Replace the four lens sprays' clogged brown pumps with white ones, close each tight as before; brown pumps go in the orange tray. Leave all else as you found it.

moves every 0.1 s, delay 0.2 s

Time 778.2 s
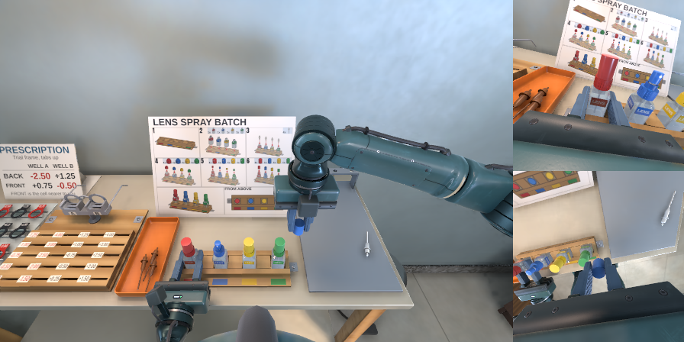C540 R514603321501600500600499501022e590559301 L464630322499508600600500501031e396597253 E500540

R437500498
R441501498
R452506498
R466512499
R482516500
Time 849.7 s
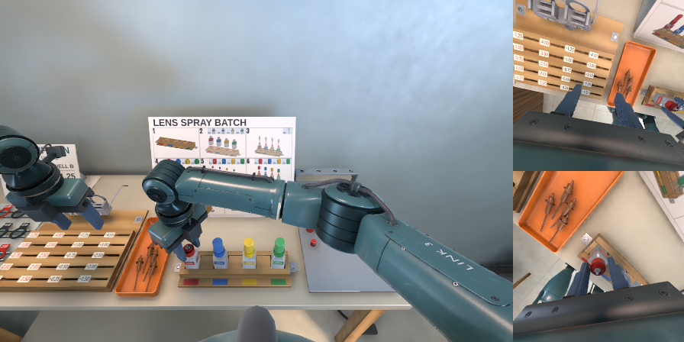C540 R463622319500600500536500593033e537567301 L409605324500600510600500502060e376567253 E500540

R500499500500449501500
R500500500500449501500
R499500499500449501500e500493502
R500500500500449501500
R500500500500449501500
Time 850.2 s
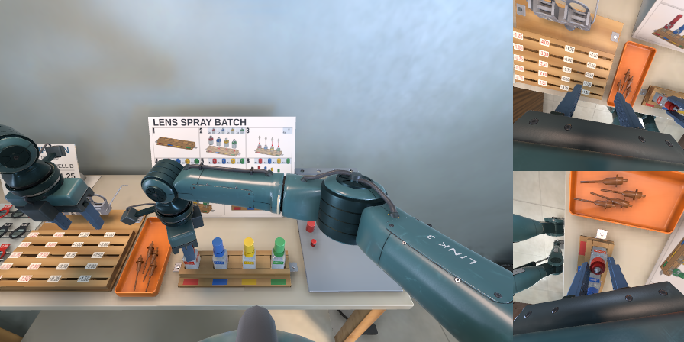C540 R463622319500600500435500576033e537563302 L409604324500600510600500502060e376566253 E500540

R500500500500451501500
R500500500500459501500
R500500500500471500500
R500500500500485500500
R500500500500495500500
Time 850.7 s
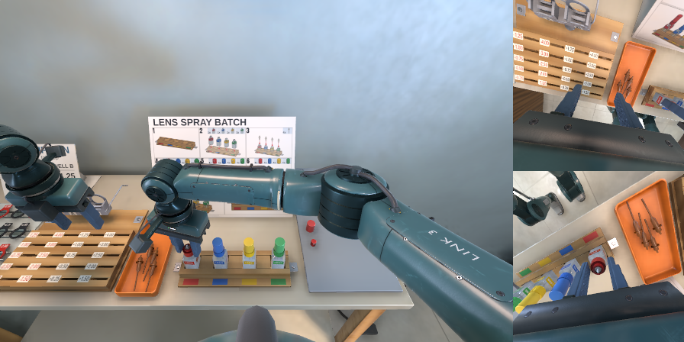C540 R463622319500600500401500515033e537561303 L409604324500600510600500502060e376567253 E500540

Re500496501
R500500500500500500483
hold
hold
hold
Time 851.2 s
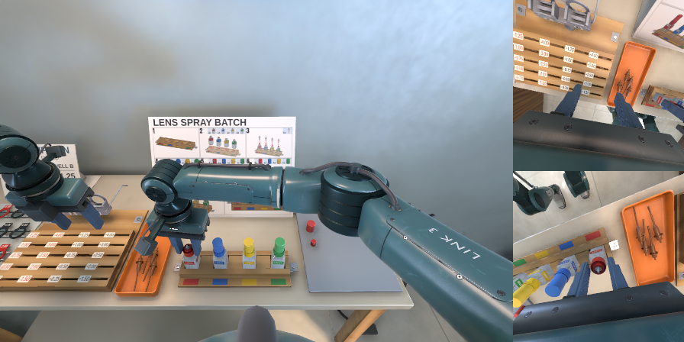C540 R463622319500600500401500510024e537560303 L409604324500600510600500502060e376567253 E500540

hold
hold
R500500500500519500500
R500500500500538499500
R500500500500544499500
R500500500500544499500
